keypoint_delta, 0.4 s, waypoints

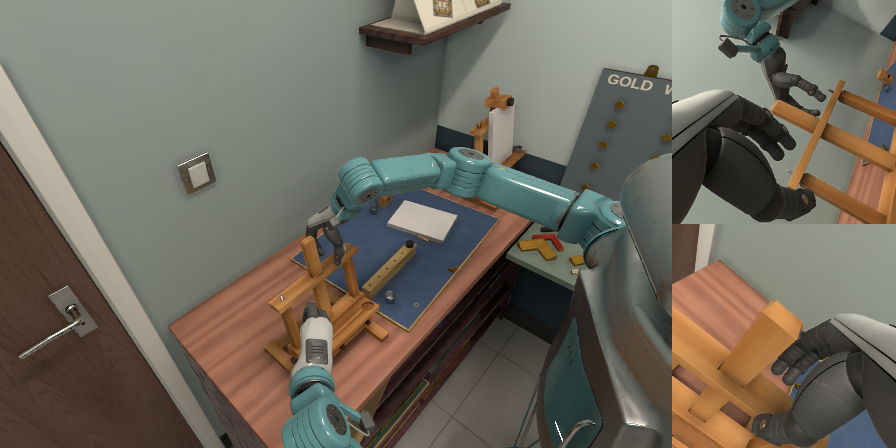R -55 619 636, 5 98 -20, -73 18 65, 42, tips 15 17 124, 24 74 126, 7 74 125. L -82 614 423, -27 73 62, -12 62 -78, 42, tips 15 -18 124, 24 -76 126, 6 -76 126. Base. Camera 1696, -4 64 77, 100 6 0

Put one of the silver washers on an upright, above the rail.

R548457458517499507511503513t500499500i500503500m500503500 L500500500t500500500i500500500m500499500 B500500500
